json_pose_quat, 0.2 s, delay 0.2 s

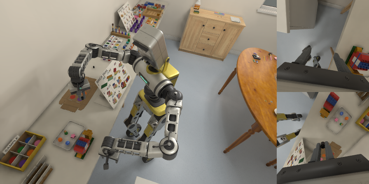R 487 -116 1109, -1 0 -100, 100 -4 -1, 14. L 480 251 927, 0 0 -100, 65 -76 0, 75. Base. Camera 598 568 1892, -42 -52 -74, -84 54 10
{"right": {"position": [0.487, -0.116, 1.109], "rotation": [0.001, -0.722, -0.692, 0.003], "gripper": 0.014}, "left": {"position": [0.480, 0.251, 0.927], "rotation": [0.001, 0.938, 0.348, -0.001], "gripper": 0.075}, "base": [0.000, 0.000, 0.000]}

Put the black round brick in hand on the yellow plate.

{"right": {"position": [0.502, -0.028, 1.044], "rotation": [0.002, -0.725, -0.689, -0.002], "gripper": 0.000}}
